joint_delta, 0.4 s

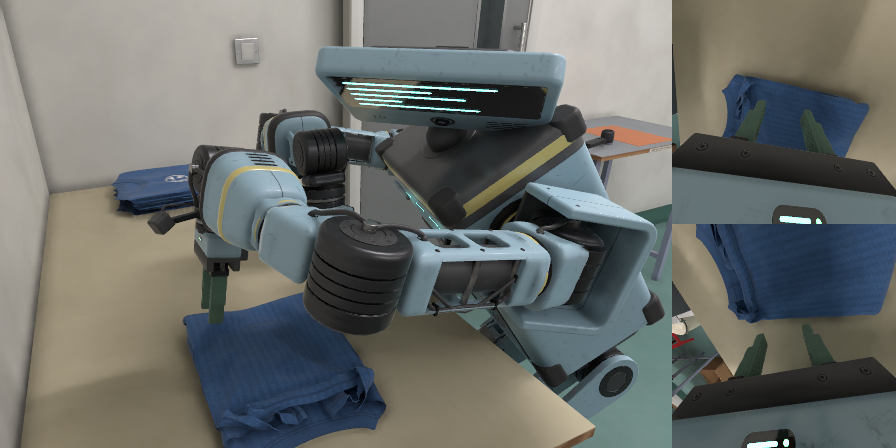R joints 134 8 -79 109 -77 86 88, 363 75 153, -5 21 -98, 25 -94 -22, 50. L joints 138 24 -91 93 90 -102 -100, 557 127 150, 16 21 -96, 23 -96 -17, 50. Torso joints 292. Base. Camera 495 783 572, -17 -90 -41, -98 19 0

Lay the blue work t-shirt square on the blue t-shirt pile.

R480579505554501502474503 L489411496414491491500503 B500500500
